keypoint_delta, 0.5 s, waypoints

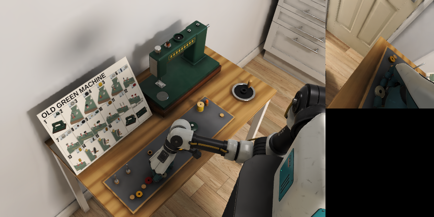R 5 1217 592, 0 100 0, -70 0 -71, 13, tips 17 27 106, 18 65 107, 6 44 73, -10 40 65, -21 39 59. Base. Camera 1222, 0 80 61, 100 0 0

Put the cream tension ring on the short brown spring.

R500490500497499498503499504t500502500i500497499m500500496r500501495l501501496 B500500500
